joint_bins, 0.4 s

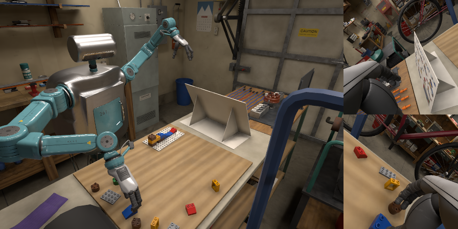R joints 95 61 -93 105 51 -73 76, 559 -349 78, 0 0 -100, 91 -41 0, 44, tips 15 17 124, 24 76 125, 7 76 125. L joints 40 108 12 99 109 -94 12, 347 478 407, 0 0 -100, -100 0 0, 96, tips 15 12 123, 21 -106 124, 4 -106 125. Torso joints 294. Base. Camera 909 -708 657, -42 79 -45, 88 47 1

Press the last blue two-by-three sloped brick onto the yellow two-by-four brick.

112 127 124 128 112 138 140 101 129 131 128 128 125 128 128 124 128 128 128 128 128 128 128 128 255 128 128 128 128 128 128 128 128 128 128 128 128 128
